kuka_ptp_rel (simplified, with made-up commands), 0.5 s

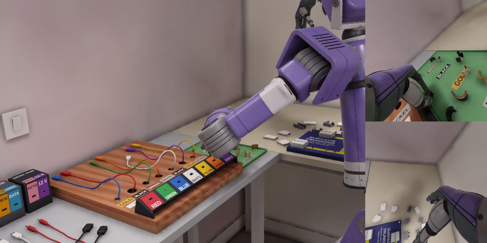R joints 134 27 -90 16 -95 106 -171, 562 -368 437, -44 18 -88, 83 -29 -47, 96, tips 15 -12 123, 21 106 124, 4 106 125, -13 107 122. L joints 48 53 -55 113 16 -60 60, 490 200 27, 14 0 -99, -99 4 -14, 5, tips 15 -33 124, 16 -61 125, 7 -44 74, -10 -40 66. Torso joints 490. Base. Camera -763 1141 645, 80 -52 -29, -55 -83 -5

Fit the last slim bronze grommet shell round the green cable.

R: PTP_REL {A1 0.00, A2 -0.04, A3 -0.01, A4 -0.08, A5 -0.01, A6 -0.01, A7 -0.04}
L: PTP_REL {A1 -0.47, A2 0.26, A3 0.05, A4 0.70, A5 -0.41, A6 -0.24, A7 0.40}
L: GRIP(0.0)
L: SET_thumb({thumb_x 0.1, thumb_y -9.0, thumb_z -0.5})
L: SET_index({index_x 1.0, index_y 9.6, index_z 0.2})
